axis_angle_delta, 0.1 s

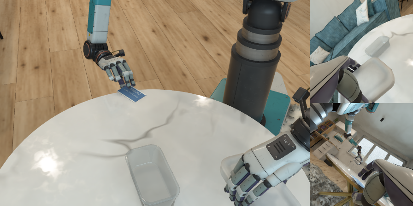R 283 -334 455, 38 69 -62, 31 54 79, 43, tips 15 16 122, 24 74 123, 6 73 123, -9 31 78, -18 32 71. L 577 144 581, 0 0 -100, -67 74 0, 93, tips 14 10 122, 21 -100 120, 4 -96 123, -13 -95 119, -28 -93 102. Camera 997 152 1097, -68 -36 -64, -48 88 0

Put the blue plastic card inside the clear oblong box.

right position: 0.1 0.1 -0.1; rotation: -0.29 -0.16 -0.94 0.1; gripper: 3.5; thumb: 0.0 0.8 -0.1; index: 0.0 -0.3 0.0; middle: 0.0 -0.3 -0.1; ring: 0.0 -0.1 -0.2; little: 0.1 0.0 -0.1
left position: 0.1 -0.2 0.1; rotation: 0.05 0.06 -1.00 0.2; gripper: 7.8; thumb: -0.1 -3.4 0.1; index: 0.0 1.6 0.3; middle: 0.0 1.5 0.0; ring: 0.1 1.0 0.1
